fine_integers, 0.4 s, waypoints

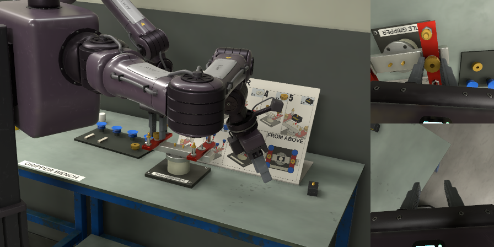R 389 -406 182, 37 -21 -91, -49 -87 0, 44. L 433 61 118, 0 0 -100, -18 98 0, 28. Base. Camera -486 -1145 714, 61 71 -35, 77 -64 3
38882,-40579,18249,28676,-7451,6375,4417,43290,6116,11835,2885,-31257,-4,2810,0,0,0

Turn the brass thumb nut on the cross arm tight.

38898,-40504,18225,28706,-7422,6394,4417,43296,6095,11844,2917,-31246,-25,4310,-3,92,-5
